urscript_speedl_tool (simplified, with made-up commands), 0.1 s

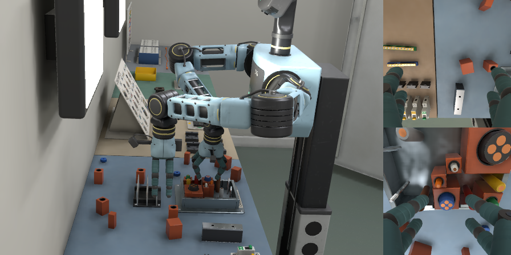R 104 762 1546, -3 99 17, -100 -2 -5, 47, tips 19 -31 131, 19 32 131, -19 34 131, -19 -44 131. L -43 621 1195, 0 100 0, -6 0 100, 112, tips 19 66 131, 19 -66 131, -19 -66 131, -19 66 131. Base. Camera 1722, 2 36 93, 100 -6 0

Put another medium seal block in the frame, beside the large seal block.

right: speedl(in_tool([-0.066, 0.167, -0.048, 0.02, -0.25, 0.13]), a=5)
right: rq_move(156)
right: set_thumb([0.000, 0.000, 0.000])
right: set_index([0.000, 0.000, 0.000])
right: set_middle([0.000, -0.014, -0.001])
right: set_ring([0.000, 0.048, -0.002])
left: speedl(in_tool([0.000, 0.000, 0.000, 0.00, 0.00, 0.00]), a=5)
left: rq_move(0)
left: set_thumb([0.000, 0.000, 0.000])
left: set_index([0.000, 0.000, 0.000])
left: set_middle([0.000, 0.000, 0.000])
left: set_ring([0.000, 0.000, 0.000])
set_base([0.000, 0.000, 0.00])
